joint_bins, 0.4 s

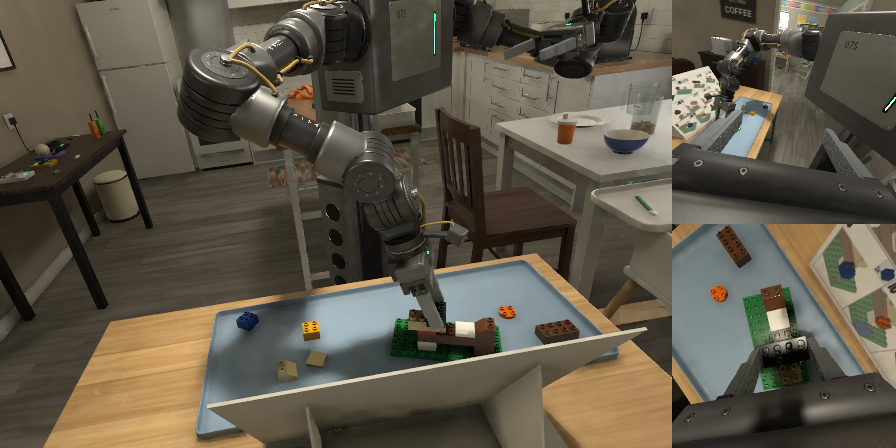R joints 77 72 -110 113 -39 -20 -89, 444 -428 93, 32 13 -94, 48 -87 4, 63. L joints 60 33 -40 115 -67 43 -120, 375 53 438, -51 -83 -22, -84 54 -6, 110. Torso joints 836. Camera 743 -934 568, -64 62 -46, 73 68 -10

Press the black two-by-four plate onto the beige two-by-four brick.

128 123 129 119 123 139 129 124 128 128 128 128 128 128 128 255 128
